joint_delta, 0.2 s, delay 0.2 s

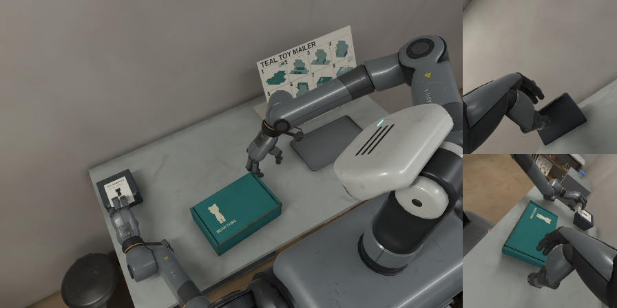R joints 89 59 -105 108 108 -41 -30, 505 -109 168, -9 -25 -96, 8 96 -26, 52, tips 17 13 123, 27 81 124, 6 82 125, -13 40 67. L joints 10 7 7 56 -9 32 13, 667 344 78, 87 0 -49, -49 0 -87, 38, tips 17 -20 123, 26 -73 125, 6 -74 125, -13 -40 67. Torso joints 746. Base. Camera -31 251 1074, 56 -25 -79, -48 -87 -7

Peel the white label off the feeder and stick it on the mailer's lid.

Rt500500500i500500500m500500499r500500500 L524504501469508505494501t500500500i500499500m500500500r500500500 B500500500
